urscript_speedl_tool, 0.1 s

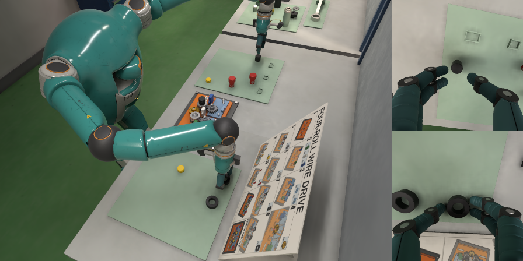R 44 769 453, 1 100 0, 31 -1 95, 41, tips 0 -29 145, 12 29 147, -12 29 146. L 249 718 1097, 0 100 1, -30 1 -95, 31, tips 0 25 145, 12 -23 146, -12 -24 147. Base. Camera 786, -4 76 65, 100 6 0

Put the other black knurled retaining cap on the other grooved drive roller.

speedl(in_tool([0.000, 0.000, 0.000, 0.00, 0.00, 0.00]), a=5) # right
rq_move(172) # right
set_thumb([0.000, 0.000, 0.000]) # right
set_index([0.000, 0.000, 0.000]) # right
set_middle([0.000, 0.000, 0.000]) # right
speedl(in_tool([0.006, -0.001, 0.047, 0.00, 0.00, 0.00]), a=5) # left
rq_move(191) # left
set_thumb([0.000, 0.000, 0.000]) # left
set_index([0.000, 0.000, 0.000]) # left
set_middle([0.000, 0.000, 0.000]) # left
set_base([0.000, 0.000, 0.00])
